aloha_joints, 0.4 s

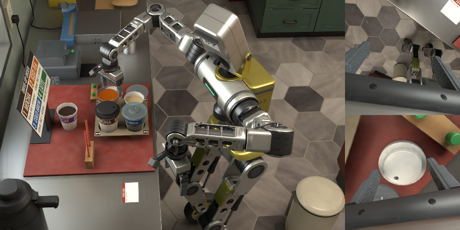R joints 113 79 -122 109 91 -81 2, 380 -396 41, 0 0 -100, 43 -90 0, 84. L joints -22 129 35 102 126 -89 31, 394 314 251, 0 0 -100, 0 -100 0, 110. Torso joints 434. Base. Camera 813 1167 1461, -30 -65 -70, -92 40 3
[-0.384, 2.248, 0.606, 1.780, 2.202, -1.553, 0.536, 1.00, 1.980, 1.387, -2.122, 1.899, 1.588, -1.409, 0.043, 0.77, 0.434, 0.000, 0.000, 0.000]

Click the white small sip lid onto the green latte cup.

[-0.383, 2.248, 0.606, 1.780, 2.202, -1.553, 0.536, 1.00, 1.962, 1.385, -2.128, 1.898, 1.578, -1.387, 0.044, 0.77, 0.434, 0.000, 0.000, 0.000]
